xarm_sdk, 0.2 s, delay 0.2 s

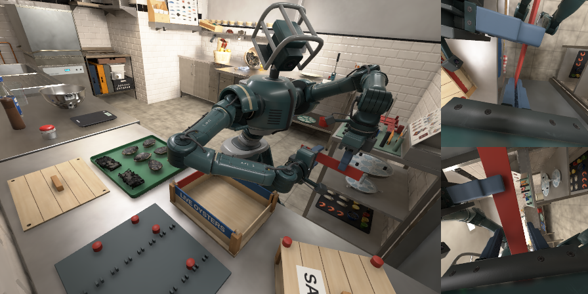R 366 -95 195, -13 99 0, 0 0 -100, 52. L 451 -85 203, 0 1 -100, -14 99 1, 3. Base. Camera 636 -716 543, -69 52 -51, 56 82 8
right.set_servo_cartesian([366.2, -94.9, 194.7, -89.9, -0.1, 7.3])
right.set_gripper_position(400)
left.set_servo_cartesian([450.8, -84.8, 202.6, 179.7, 0.0, -171.8])
left.set_gripper_position(21)
base.move(0.0, 0.0, 0.0)

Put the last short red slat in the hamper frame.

right.set_servo_cartesian([367.7, -107.7, 194.7, -90.0, -0.1, 7.3])
left.set_servo_cartesian([450.8, -84.7, 202.7, 179.7, 0.0, -171.8])
left.set_gripper_position(0)
base.move(0.1, 0.0, 0.0)
